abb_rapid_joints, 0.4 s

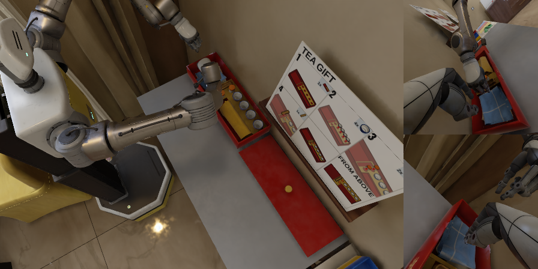R joints 89 33 -120 80 0 10 74, 683 39 94, 26 6 -96, 4 100 8, 0, tips 17 43 136, 18 54 135, 7 48 70, -11 46 62. L joints 110 55 -136 110 78 9 8, 670 134 205, 25 -9 -96, -24 96 -15, 7, tips 16 -34 134, 17 -67 136, 7 -47 80, -11 -43 71. Torso joints 758. Base. Camera 334 -673 1169, 14 37 -92, 87 -48 -6
T_ROB_R: MoveAbsJ [89.2,33.1,-119.6,80.1,-0.2,9.5,74.1], vmax, fine, tool0;
T_ROB_R: g_MoveTo 0.0;
T_ROB_R: Set_thumb [17.1,42.6,135.6];
T_ROB_R: Set_index [18.1,54.4,135.3];
T_ROB_R: Set_middle [7.2,47.9,70.1];
T_ROB_R: Set_ring [-11.0,45.7,62.4];
T_ROB_L: MoveAbsJ [110.2,54.7,-135.8,109.9,77.7,9.4,7.6], vmax, fine, tool0;
T_ROB_L: g_MoveTo 7.3;
T_ROB_L: Set_thumb [15.7,-33.6,134.5];
T_ROB_L: Set_index [16.8,-67.4,135.6];
T_ROB_L: Set_middle [7.1,-46.9,80.3];
T_ROB_L: Set_ring [-10.8,-43.4,71.2];
Set_torso [758.2];
Set_base [0.0,0.0,0.0];

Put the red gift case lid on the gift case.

T_ROB_R: MoveAbsJ [91.1,46.0,-118.2,96.9,1.4,-2.2,80.9], vmax, fine, tool0;
T_ROB_R: g_MoveTo 0.1;
T_ROB_R: Set_thumb [18.1,45.8,134.6];
T_ROB_R: Set_index [18.2,55.0,135.2];
T_ROB_R: Set_middle [7.2,46.9,79.5];
T_ROB_R: Set_ring [-11.0,43.7,69.7];
T_ROB_L: MoveAbsJ [110.2,54.7,-135.9,109.8,77.7,9.4,7.6], vmax, fine, tool0;
T_ROB_L: g_MoveTo 7.2;
T_ROB_L: Set_thumb [16.1,-33.8,134.2];
T_ROB_L: Set_index [16.7,-67.1,135.4];
T_ROB_L: Set_middle [7.2,-46.9,79.6];
T_ROB_L: Set_ring [-10.8,-43.2,71.1];
Set_base [-0.1,0.1,0.0];
